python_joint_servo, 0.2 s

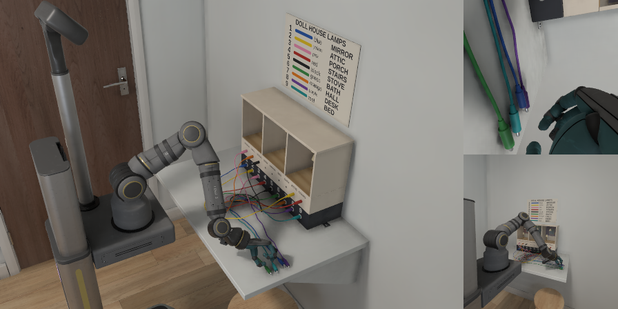R joints 0 57 -49 123 -22 -54 7, 409 -338 37, 15 -59 -79, 98 -1 19, 9, tips 15 24 90, 15 55 92, 6 37 62. Torso joints 558. Base. Camera -234 -1272 1189, 40 74 -54, 88 -47 0
arm.servo_j([-0.002, 0.996, -0.857, 2.139, -0.391, -0.945, 0.120])
arm.gripper.move(0.009)
arm.move_thumb(0.015, 0.024, 0.090)
arm.move_index(0.015, 0.055, 0.092)
arm.move_middle(0.006, 0.037, 0.062)
torso.move(0.558)
base.move(0.000, 0.000, 0.000)

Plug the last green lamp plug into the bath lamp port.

arm.servo_j([0.006, 1.051, -0.821, 2.126, -0.332, -0.969, 0.098])
arm.move_thumb(0.014, 0.025, 0.090)
